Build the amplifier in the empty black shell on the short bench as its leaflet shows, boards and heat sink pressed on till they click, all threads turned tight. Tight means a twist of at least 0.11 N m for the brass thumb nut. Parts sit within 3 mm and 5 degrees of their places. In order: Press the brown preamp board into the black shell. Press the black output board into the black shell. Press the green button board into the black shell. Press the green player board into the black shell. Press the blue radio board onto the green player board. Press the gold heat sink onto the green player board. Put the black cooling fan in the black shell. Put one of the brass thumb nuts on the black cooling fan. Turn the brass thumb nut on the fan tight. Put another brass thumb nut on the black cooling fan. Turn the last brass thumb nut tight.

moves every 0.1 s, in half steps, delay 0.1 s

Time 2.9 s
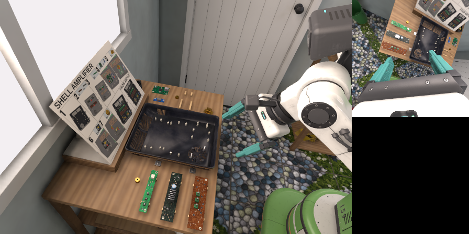C546 R546610339455587519472465590094e629598281

hold
B502496500
B508486500
B515473500
B521463500
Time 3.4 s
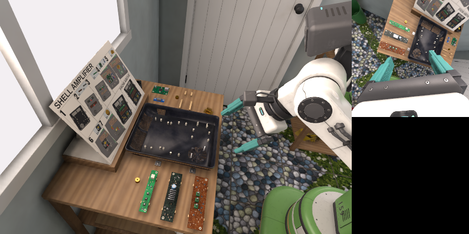C546 R545610346455587520472465590094e628598288

B525456500
B527453499
B526455499
B522461500
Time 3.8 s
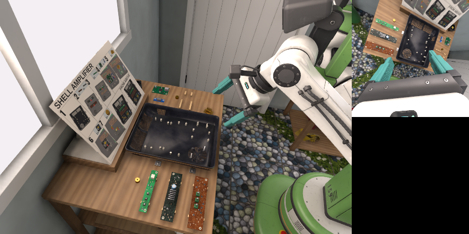C546 R542610369455587519472465590094e624598311

B516470500
B510482500
hold
hold
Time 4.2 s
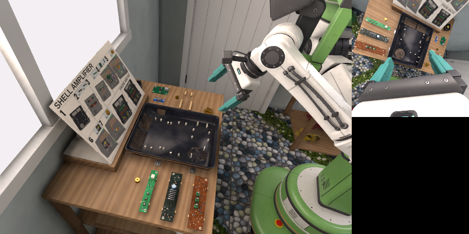C546 R540610379455587519472466590094e623598320

hold
hold
hold
hold
R500504496500496500500 B500500500
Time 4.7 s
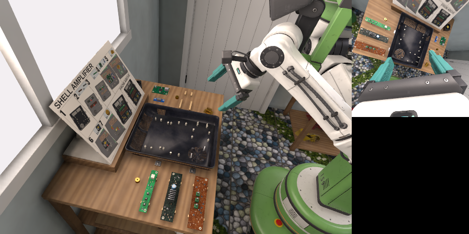C546 R541610379455587519472465590094e623598321

R498512488497492499472
R495524476495486498500
R493536460492478497500
R492552445490470495500
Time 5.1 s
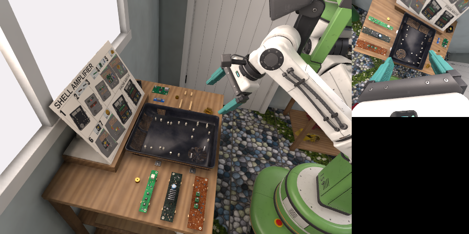C546 R540614375454588514465468588094e625599321

R491562433487462494500
R490570424487456494500e516506502
R491574422486454492500
R491576422486452491500
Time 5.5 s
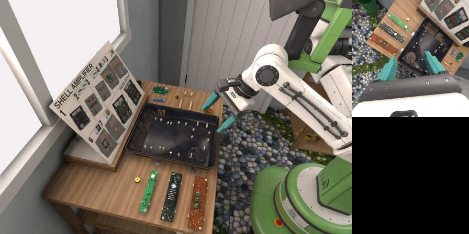C546 R538628361457590493440477577066e628601321

R491574422487452490500
R493572421487454490500
R494572423487454490500
R494572429489456489500
